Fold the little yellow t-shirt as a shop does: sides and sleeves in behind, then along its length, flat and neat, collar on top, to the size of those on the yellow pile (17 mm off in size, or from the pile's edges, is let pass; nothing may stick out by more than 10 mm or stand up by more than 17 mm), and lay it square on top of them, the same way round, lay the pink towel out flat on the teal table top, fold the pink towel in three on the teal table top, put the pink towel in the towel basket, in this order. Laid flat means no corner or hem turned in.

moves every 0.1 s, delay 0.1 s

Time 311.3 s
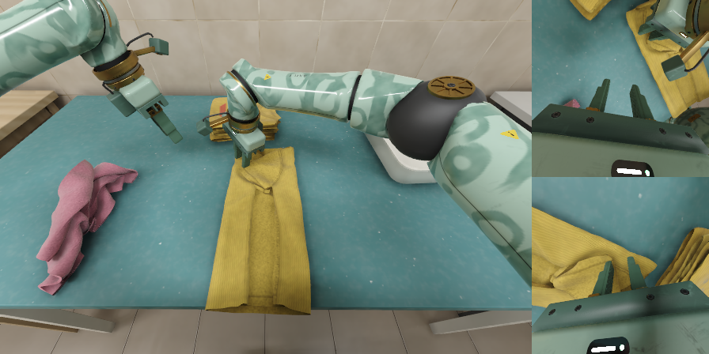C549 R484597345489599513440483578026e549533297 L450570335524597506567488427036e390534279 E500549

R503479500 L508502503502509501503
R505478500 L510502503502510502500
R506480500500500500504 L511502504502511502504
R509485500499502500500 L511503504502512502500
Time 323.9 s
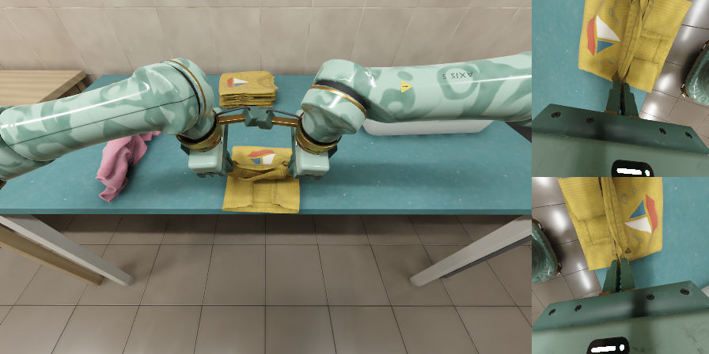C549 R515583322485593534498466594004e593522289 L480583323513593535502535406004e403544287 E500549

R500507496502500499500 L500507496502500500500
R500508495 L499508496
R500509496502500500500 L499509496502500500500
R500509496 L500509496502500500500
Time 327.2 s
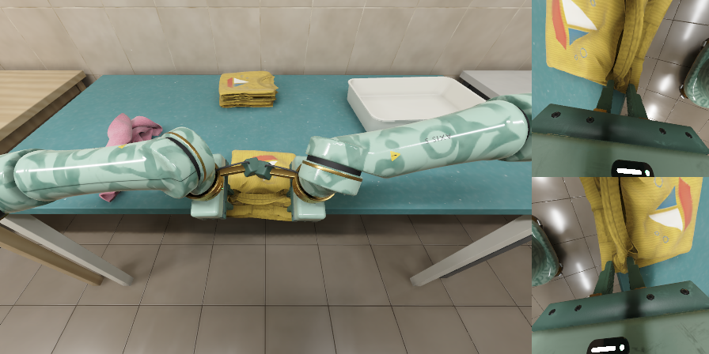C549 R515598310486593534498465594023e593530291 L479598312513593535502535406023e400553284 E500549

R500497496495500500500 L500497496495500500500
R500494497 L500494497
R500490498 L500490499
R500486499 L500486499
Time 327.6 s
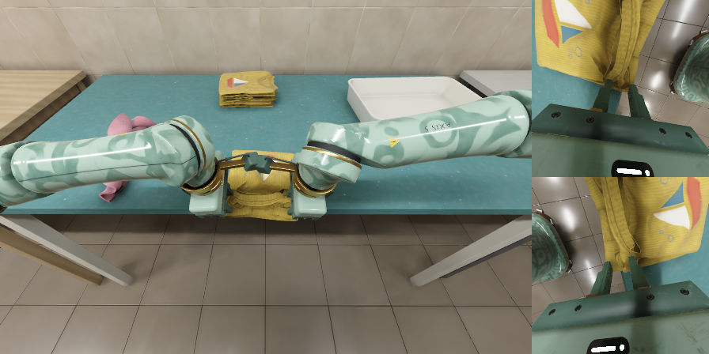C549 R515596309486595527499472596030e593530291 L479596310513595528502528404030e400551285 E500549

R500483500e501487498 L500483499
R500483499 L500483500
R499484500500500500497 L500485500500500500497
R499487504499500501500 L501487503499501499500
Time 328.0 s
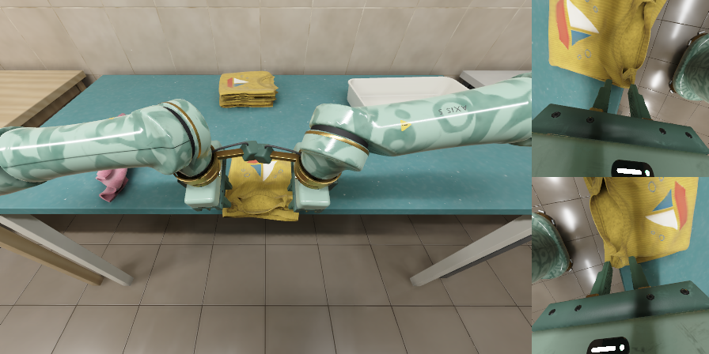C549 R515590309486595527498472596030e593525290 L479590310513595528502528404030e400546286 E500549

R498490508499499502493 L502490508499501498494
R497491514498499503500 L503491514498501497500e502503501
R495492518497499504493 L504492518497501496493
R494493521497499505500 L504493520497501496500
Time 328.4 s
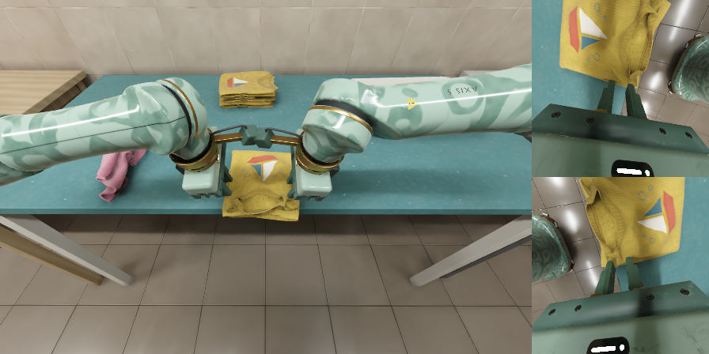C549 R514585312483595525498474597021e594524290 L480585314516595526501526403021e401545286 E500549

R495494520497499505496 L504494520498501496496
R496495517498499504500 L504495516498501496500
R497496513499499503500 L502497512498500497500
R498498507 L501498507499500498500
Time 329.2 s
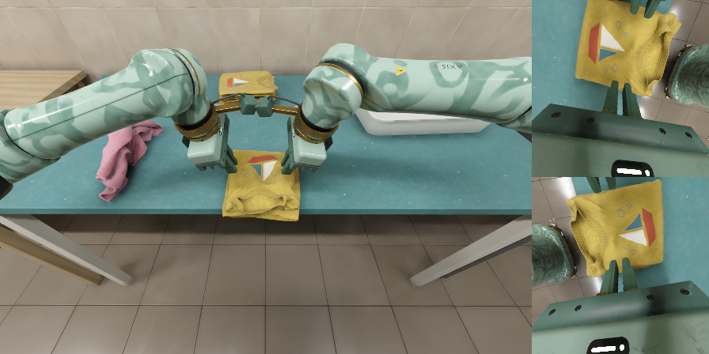C549 R511582323476595520498479598009e593526290 L482583324524595520502520402010e403547287 E500549

R501502499497501499491 L501502499498500501490
R501504499494502498500 L502504499495501502500
R501506499492502497500 L504507499493502503500
R501508499491502497500 L504508499492502504500
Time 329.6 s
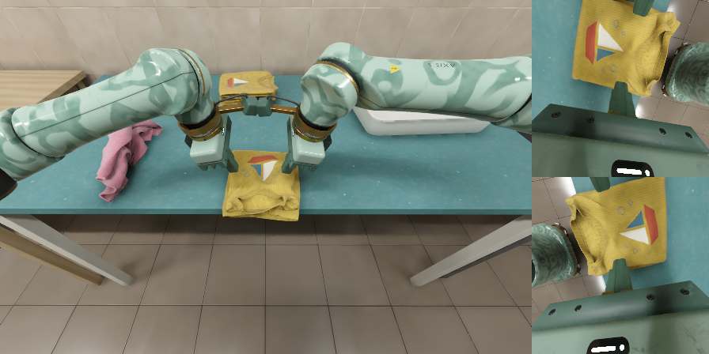C549 R511584323478596515500485599000e592527291 L483584324522596515500515401000e404546288 E500549

R501509499491503497500 L504509499492502504500
R501509499492502497500 L504510499492501503500
R501509499493502497500 L503510498494501502500
R501509499495501498500 L502510498496501502500
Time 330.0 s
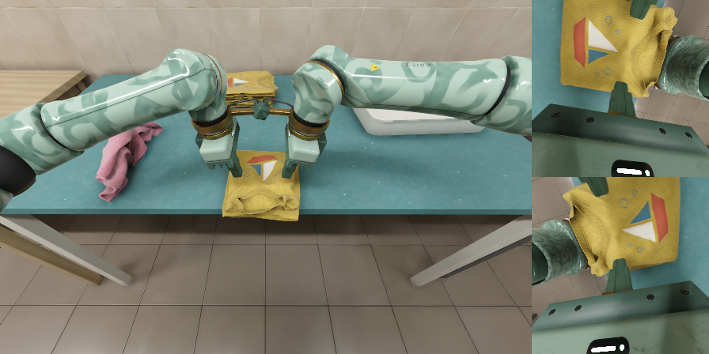C549 R512588323483598503502497600000e588528292 L484588323517598503497503400000e410546290 E500549

R500510499 L501509499
R500510499 L501509499
R500510499 L501509499500500500500
R500509498 L500509499
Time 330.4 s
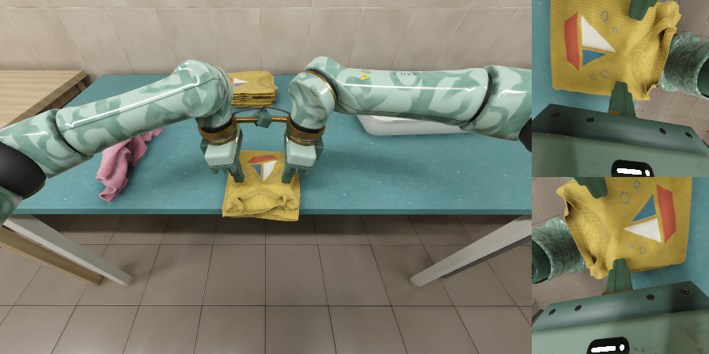C549 R512592323484599500503501600000e586530293 L485593323516599500496501400000e412548291 E500549

R500509498 L500509499
R500509499 L500508499
R499507499 L500506499
R500504499 L500504499
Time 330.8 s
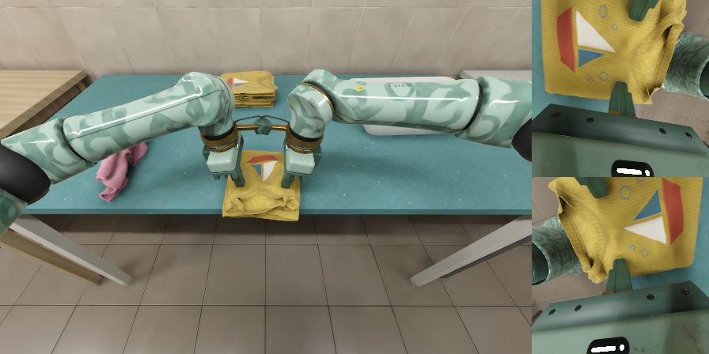C549 R512597322484599500503500600000e586533293 L485597323516599500496501400000e412550290 E500549

R500502499
R500500500
hold
hold
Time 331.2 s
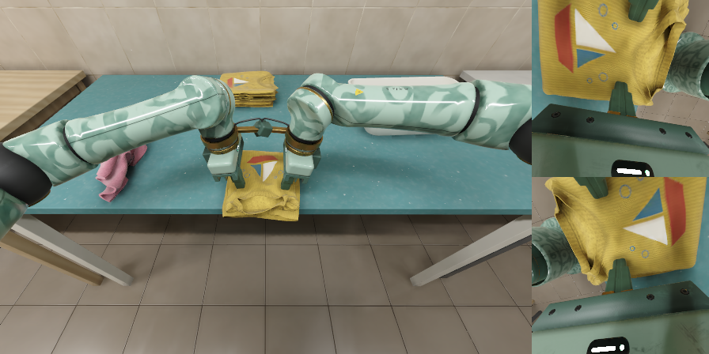C549 R512598322484599500503500600000e586533294 L485597323516599500496501400000e412551290 E500549

hold
R500500499 L500500499
hold
L500501500
R500500500
R500501500 L501500499
R500501499 L501500499
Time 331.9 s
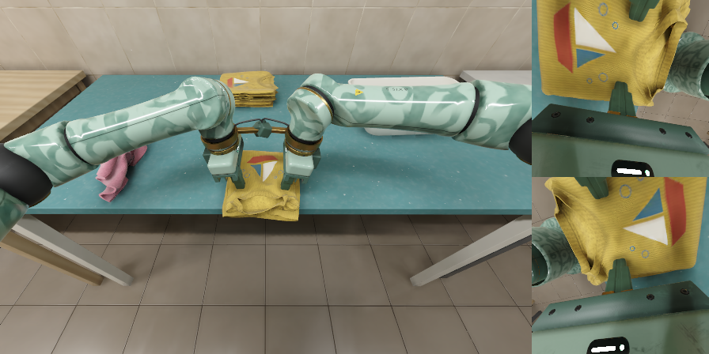C549 R512598322484599500503500600000e586533294 L485598323516599500496501400000e412551290 E500549

hold
R500500499 L500501500
hold
hold
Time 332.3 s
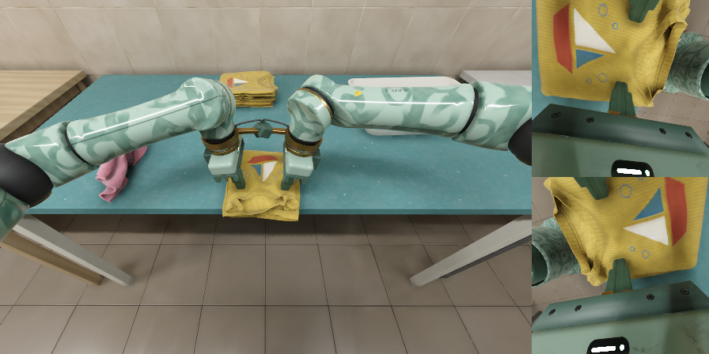C549 R512598322484599500503500600000e586534294 L485598323516599500496501400000e412552290 E500549

L500499499
hold
R500500500
R500501500 L500500500
R500502499 L500501500
R500502499 L500502499
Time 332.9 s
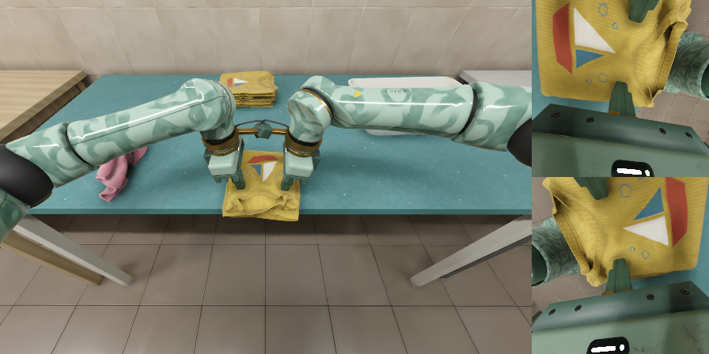C549 R512599322484599500503500600000e586534294 L485599323516599500496501400000e412552290 E500549

R500501499500501500510 L500502499500500500510
R500500498 L500501497
R500500495500500500513 L500500495500500500508
R499500494 L500499494
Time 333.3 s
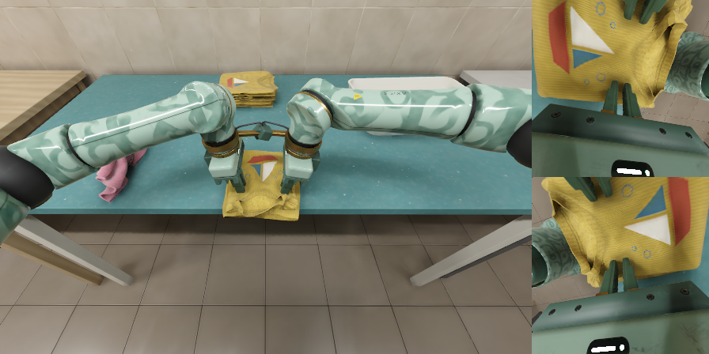C549 R512599321484599500504500600018e586534294 L485599322516599500496501400018e412552290 E500549

R499500494500500500509 L499499494500500500509
R500499494 L499500494
R500499494500500500509 L500500494500500500509
R500500494 L500499494
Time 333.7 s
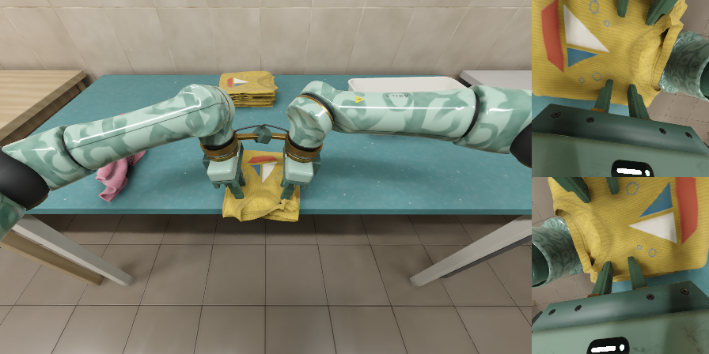C549 R512599319484599500504500600036e587534293 L485600320516599500497501400036e411552289 E500549

R500500494500500500510 L500499494500500500510
R500500494 L500500494
R499499495500500500509 L500500494500500500509
R499500494 L500499494
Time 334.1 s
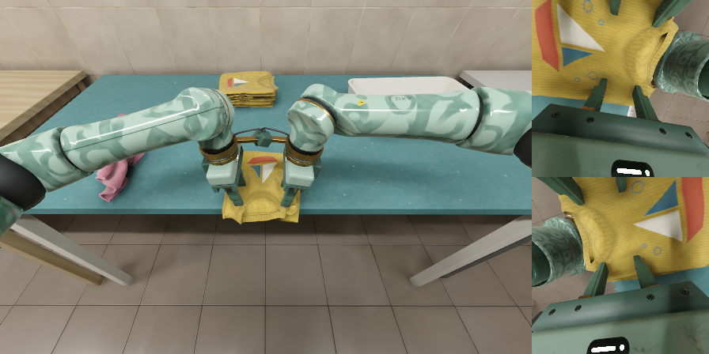C549 R512599317484599500504500600055e588535293 L485600317516599500497501400055e410552289 E500549

R500500494500500500509 L500499495500500500509
R500500494 L500499495
R500499494500500500509 L500500494500500500509
R500499494 L499500494
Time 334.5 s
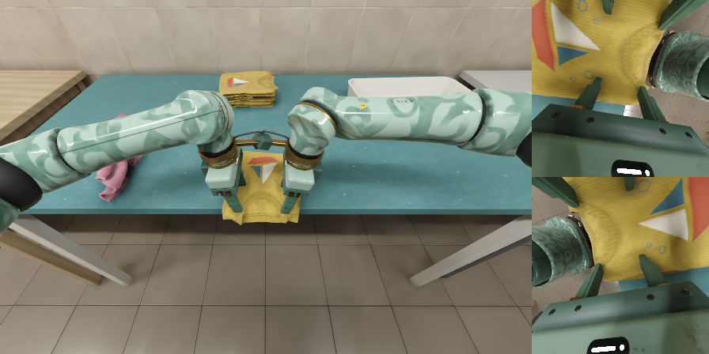C549 R511599314484599500504500600073e588535293 L485599315516599500497501400073e409552289 E500549

R500499495500500500509 L499500494500500500509
R500500495 L500499494
R500500495 L500499494
R500500496
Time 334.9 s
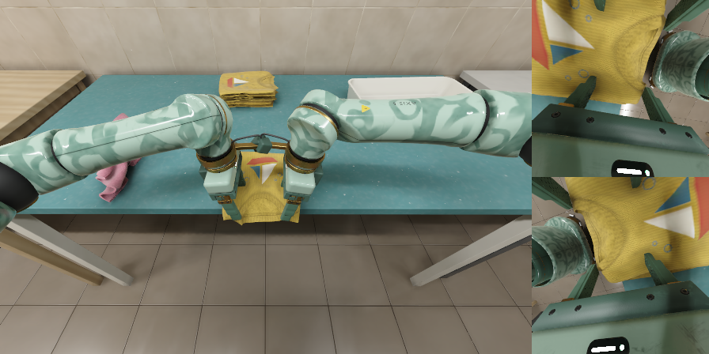C549 R511599312484599500504500600082e589535293 L485599313516599500497501400082e408552288 E500549

hold
hold
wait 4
R499500499
hold
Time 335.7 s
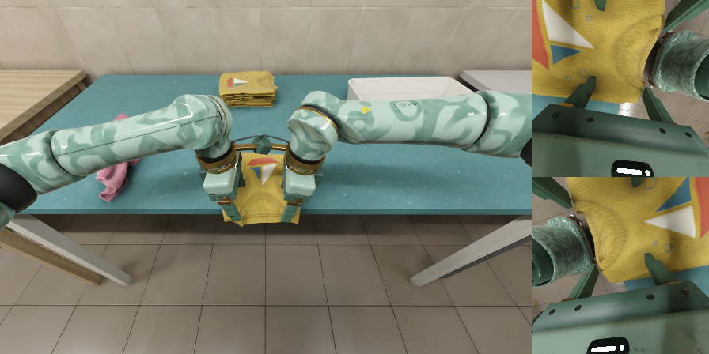C549 R511599312484599500504500600082e589535293 L485599312516599500497501400082e408552288 E500549

hold
R500499499
hold
L500499499
R500494499 L500494499
R500488499 L500488499
R500483499 L500483499
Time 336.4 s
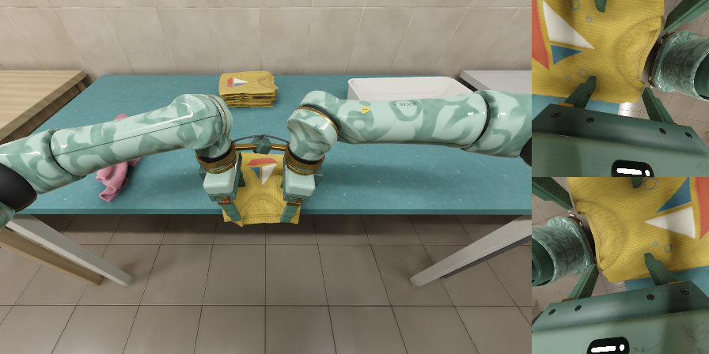C549 R511598311484599500504500600082e589534292 L485599312516599500497501400082e408551288 E500549

R500482499500500499497 L500481499500500500497
R500483500500500500497 L500483500500500500497
R500485501500500500494 L500486501500500500494
R500489507 L500490508
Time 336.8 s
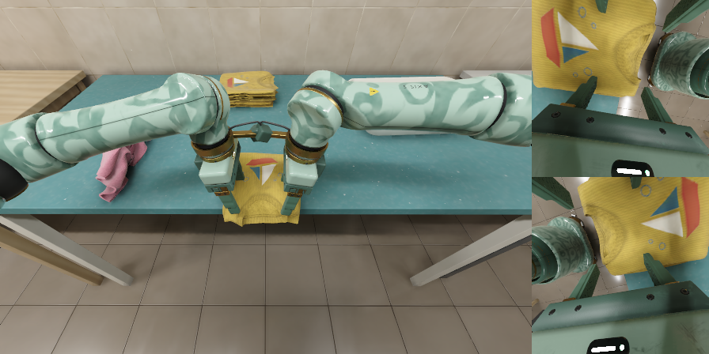C549 R511591312484599500504500600079e589530292 L485591312516599500497501400079e408546289 E500549

R498492516500500500487 L500493517500500500486
R498494527 L499495530
R498494537500500500487 L498496540500500500487
R497495540 L498497544
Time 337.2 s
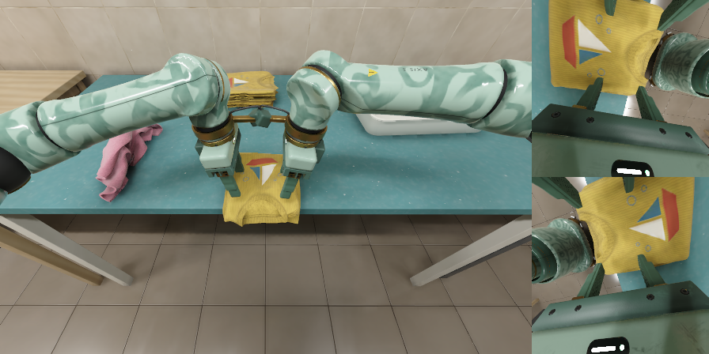C549 R511588319484599500504500600060e587528293 L485588320516599500497501400059e410544291 E500549

R497496540500500500494 L498497544500500500494
R498497533 L499498536
R498498524 L499499526
R499502514 L499502515
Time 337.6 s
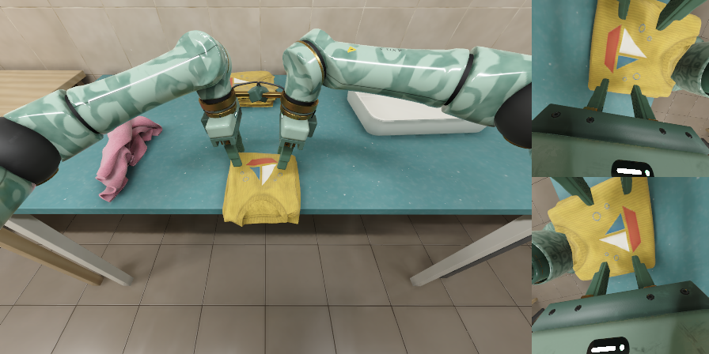C549 R510586335484599499504502600041e578528295 L484587338516599498496499400041e419543294 E500549

R500507506 L500506507
R500513502 L500512503
R500517502 L501516502501500500500
R500519501 L501518501
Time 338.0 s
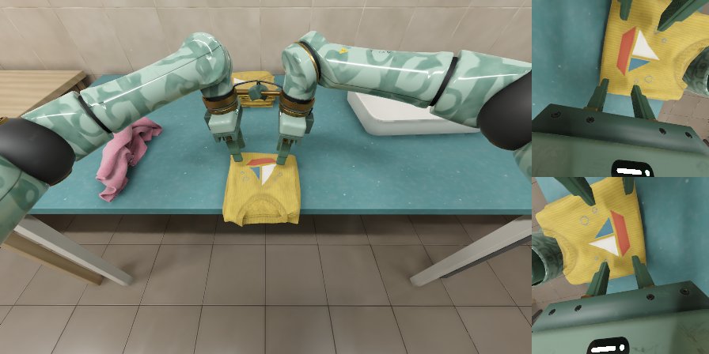C549 R509589339484599500504501600041e575530296 L484590342516599499497500400041e421545294 E500549

R500519501 L501516501
R500515500 L500513500
R500510500 L500509500
hold
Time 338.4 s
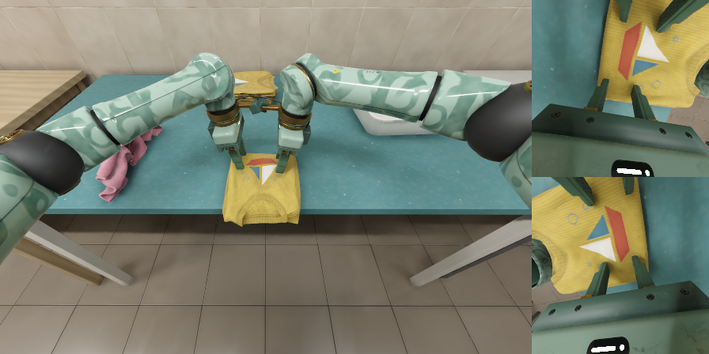C549 R509597340484599500504501600041e575534296 L484597343516599500496500400041e422550294 E500549

hold
hold
hold
hold
R500494499 L500494500
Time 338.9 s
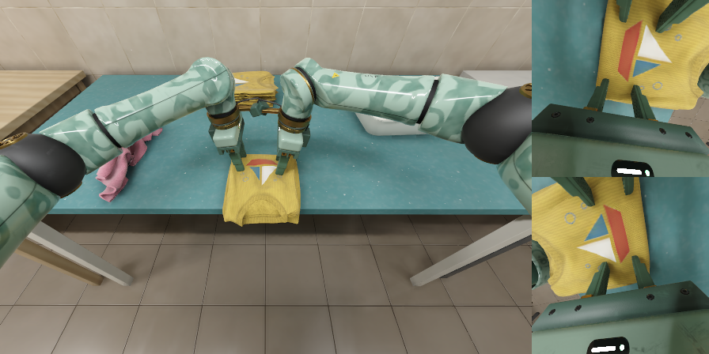C549 R509598340484599500504501600041e575535296 L484599343516599500497500400041e422550294 E500549

R500488499 L500488499
R500483499 L500483499
R500480499 L500481499
R500480499 L501480499
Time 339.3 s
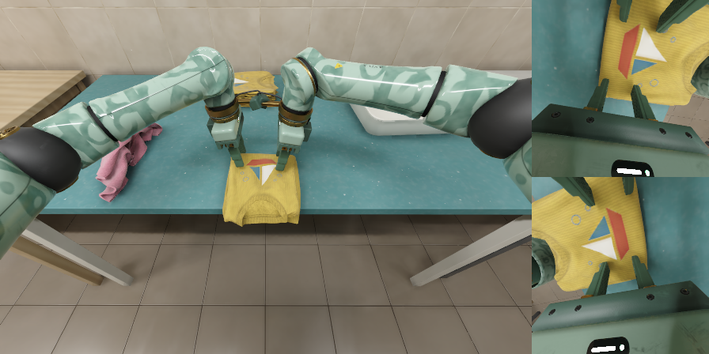C549 R509593340484599500504501600041e575533296 L484593343516599500497501400041e422548294 E500549

R500480499 L500480499
R501483498501499500500 L497482497501500500500
R503485497502499500500 L493484495502500500504
R505486495503500500500 L488484491504500499500
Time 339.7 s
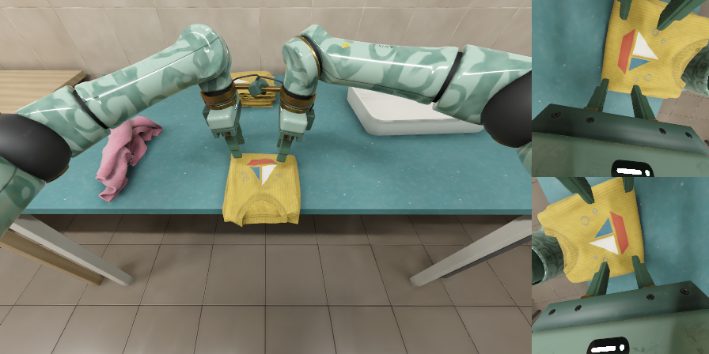C549 R510585340484599501503500600041e575528296 L483586342516599501497502400041e421543294 E500549

R507485494505500500500 L483484488506500499504
R509485492506499500500 L477485485508500499500
R511486490507499499500 L473485482509500498505e462502483
R513487489507499499500 L469485480510499498500
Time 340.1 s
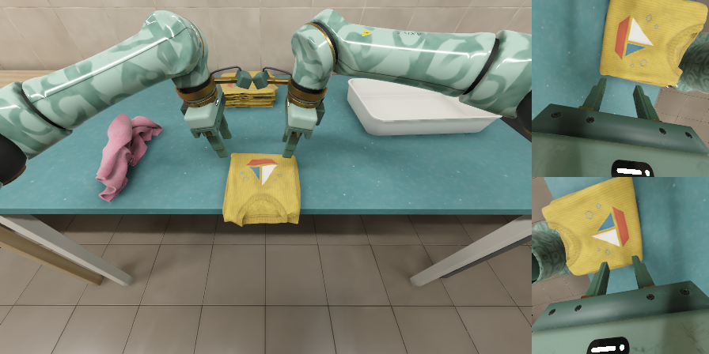C549 R513579337484598508502492600041e581524294 L475579337517598511497512401054e410541291 E500549

R514487488508499499500 L467485478511499498506
R515487488509499500500 L465486477512500498500
R515488487509499500500 L464487477512500498505
R515489487509499499500 L463488476512500498500
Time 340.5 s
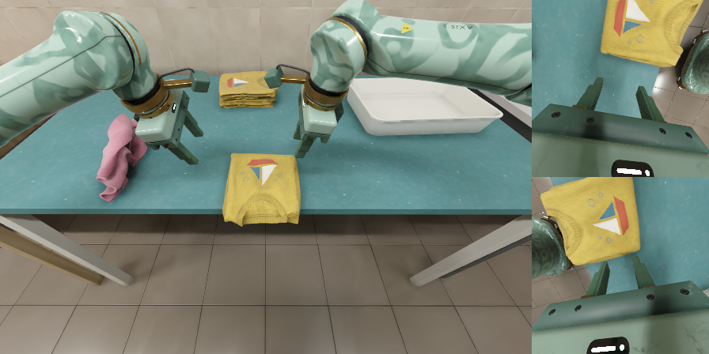C549 R519574332484597521501479598041e591521290 L461573328521594528498529404065e391542280 E500549

R515489487509499499500 L464488476512500498505
R514491488508499499500 L466490478512499499500
R513492490507499499500e517493488 L469491480511499499504
R512493491507499499500e513492489 L472492482509500499500
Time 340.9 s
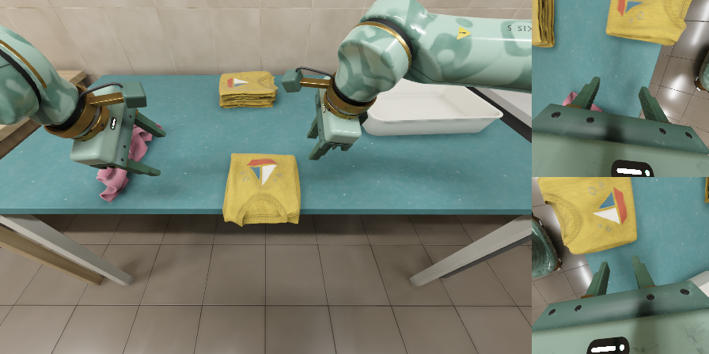C549 R525570327485593533499466594041e600518285 L446568319523586545500547412074e375542262 E500549

R510494491506500499500 L476493484508500499500
R508496493505500500500 L481495487507500499500
R506497495503500500500 L486497490505500499500
R504498497 L492498495
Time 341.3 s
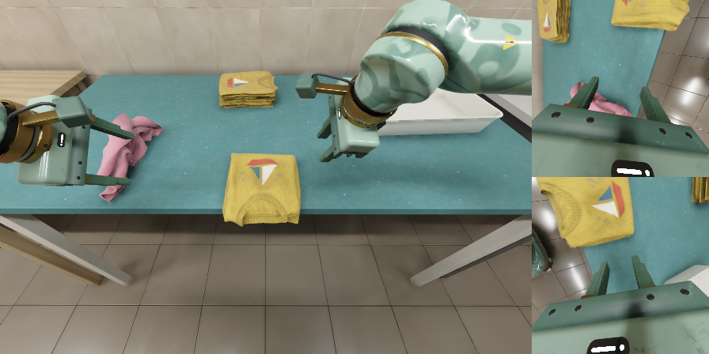C549 R529568324485590541499458591041e606516280 L436565312524580555501557418074e366540244 E500549

L497499498
hold
hold
hold
B498503497
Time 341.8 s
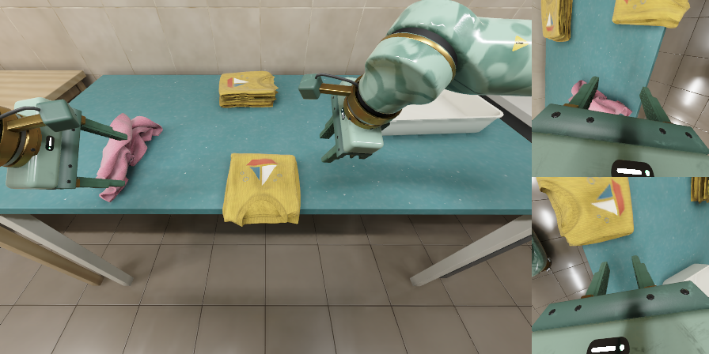C549 R530568323485590541499458591041e607516280 L435565312525579556502557418074e365539239 E500549

B496509493
B494516487
B492522482
B489528477
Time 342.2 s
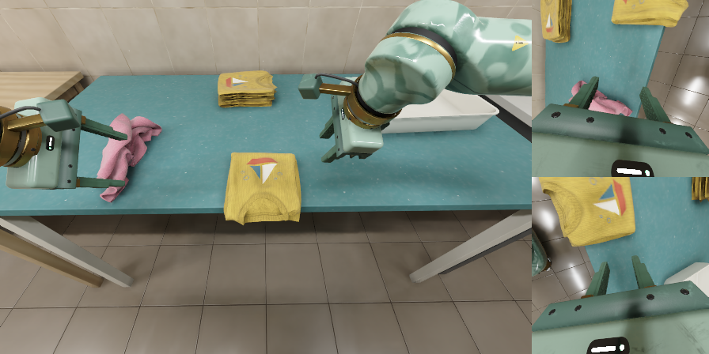C549 R530568323485590541499458591041e607516280 L435565312525579556502557418074e364539239 E500549

B487534472
B485538469
B484543466
B483547463
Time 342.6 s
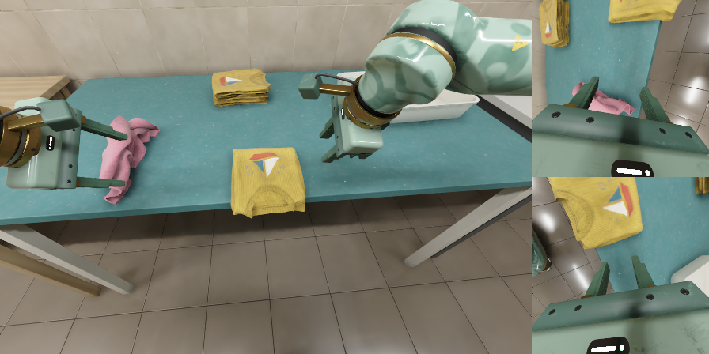C549 R530568323485590541499458591041e607516280 L435565312525579556502557418074e365539239 E500549

B482550460
B481551459
B481551458
B481551458
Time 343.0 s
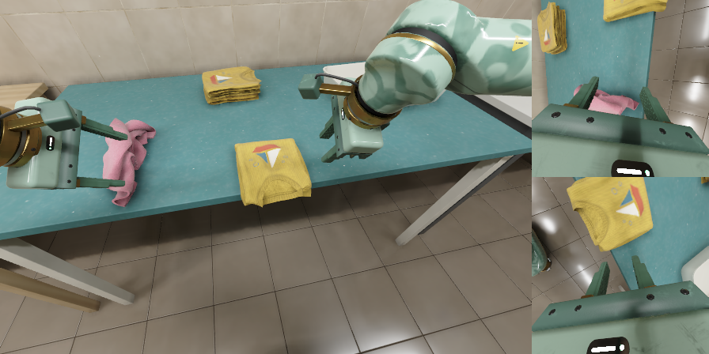C549 R530568323485590541499458591041e607516280 L435565312525579556502557418074e365539239 E500549

B481552458
B482550461
B483545464
B484542465
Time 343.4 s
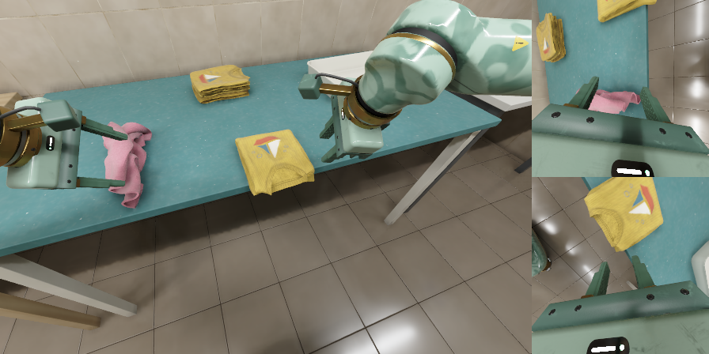C549 R530568323485590542499458591041e607516280 L435565312525579556502557418074e365539240 E500549

B486538469
B488533474
B489527478
B491522482
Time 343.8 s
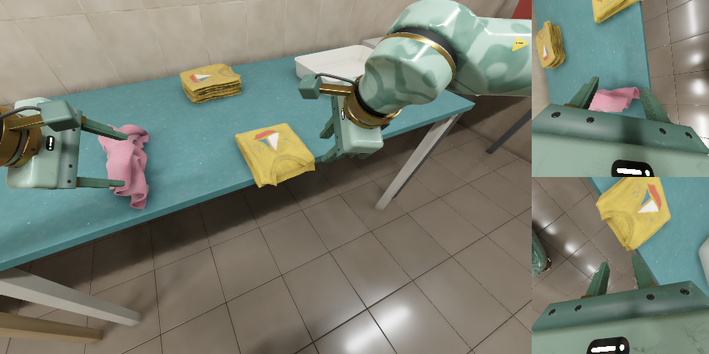C549 R530568323485590541499458591041e607516280 L435565312525579556502557418074e365539239 E500549

B494515488
B497508493
hold
hold
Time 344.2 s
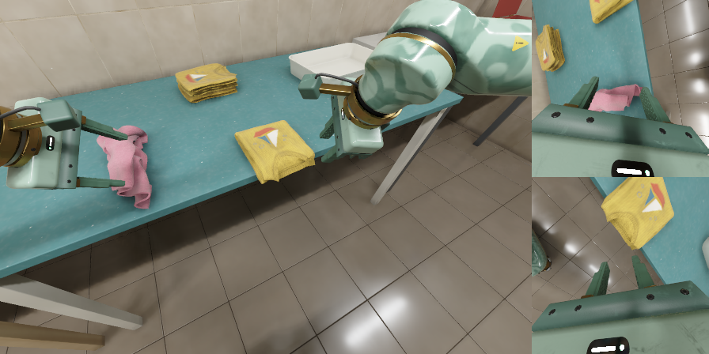C549 R530568323485590541499458591041e607516280 L435565312525579556502557418074e365539239 E500549

hold
hold
hold
R498501499500499501500
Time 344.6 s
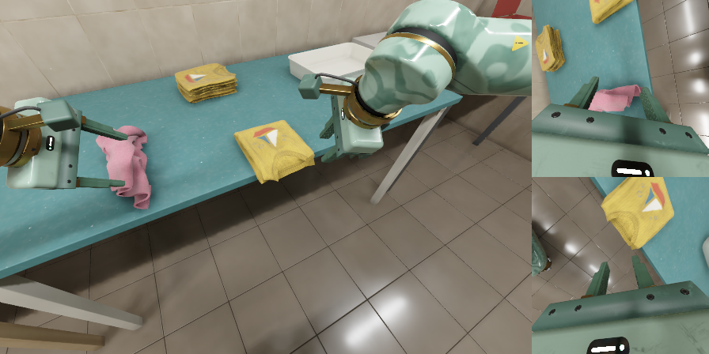C549 R530568323485590541499458591041e607516280 L435565312525579556502557418074e365539239 E500549

R494503498499496501500
R490505496499493502500
R485506495498490504500e499504502
R481508493498488506500e499505502
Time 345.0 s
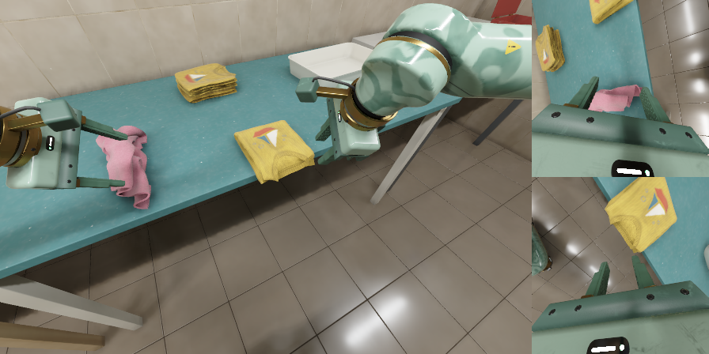C549 R527569323482590539494459591041e607518280 L435565312525579556502557418074e365539239 E500549

R476509491498486508500e501508502
R472509489498483510500e500511503
R469508487498482512500e501512503
R466507485498481515500e501514503
